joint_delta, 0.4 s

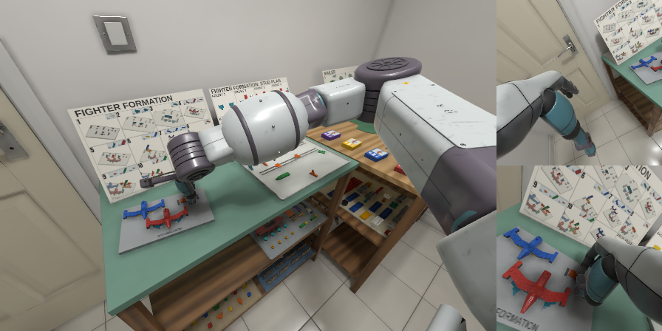R joints 136 47 -110 123 50 -75 94, 710 -128 12, 1 0 -100, 99 -15 1, 0, tips 24 49 132, 28 64 134, 9 56 79. L joints 118 86 -53 137 82 -87 51, 540 345 244, 0 0 -100, -100 0 0, 119, tips 22 14 152, 30 -130 154, 6 -130 154. Torso joints 284. Base. Head -34 36. Camera 249 -49 449, 68 -45 -58, -55 -83 0

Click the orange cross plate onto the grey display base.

R518503510502527491484500t500496501i499508502m500498513 L498498503499500498500500 B500500500 E501500
